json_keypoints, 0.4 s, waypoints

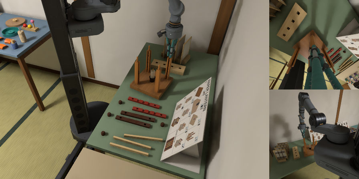R 540 -204 234, 0 0 -100, 74 -68 0, 8. Base. Camera 46 -1245 999, 18 70 -69, 97 -24 0
{"arm": {"points": [540.2, -204.3, 354.3, 529.8, -194.9, 234.3, 550.6, -214.0, 234.3]}, "base": [0.0, 0.0, 0.000]}

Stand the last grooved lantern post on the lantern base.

{"arm": {"points": [540.2, -204.6, 354.3, 524.8, -190.0, 234.3, 555.7, -219.1, 234.3]}, "base": [-0.2, -0.1, 0.000]}
